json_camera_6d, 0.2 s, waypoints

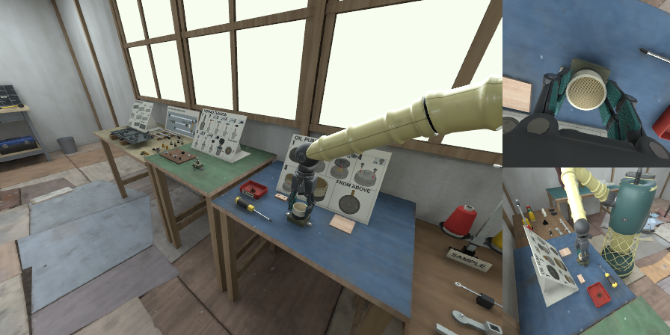R 198 161 758, 0 89 45, -78 -28 56, 57. Base. Camera 552, 0 -89 -46
{"arm": {"position": [0.198, 0.161, 0.758], "rotation": [-0.621, 0.354, -0.699, -0.783, -0.279, 0.555], "gripper": 0.057}, "base": [0.000, 0.000, 0.000]}

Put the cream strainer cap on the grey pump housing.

{"arm": {"position": [0.198, 0.162, 0.759], "rotation": [-0.622, 0.355, -0.698, -0.783, -0.279, 0.556], "gripper": 0.080}, "base": [0.000, 0.000, 0.000]}
